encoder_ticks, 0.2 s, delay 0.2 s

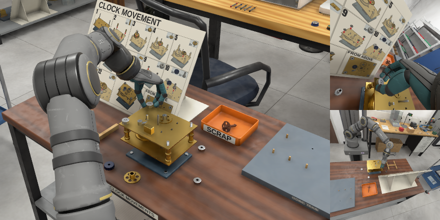R joints -58 40 -22 73 -25 64 88, 505 287 119, 0 -1 -100, 80 -59 1, 18, tips 13 23 105, 20 54 105, 4 53 105. Torso joints 530. Base. Camera -143 -296 702, 63 52 -57, 63 -78 -1
1385,2503,1795,2875,1763,2774,3052,18,13,23,105,20,54,105,4,53,105,530,0,0,2048

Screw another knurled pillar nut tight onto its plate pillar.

1624,2317,2014,3134,1830,2353,2394,22,13,22,105,20,56,105,5,56,105,530,0,0,2048
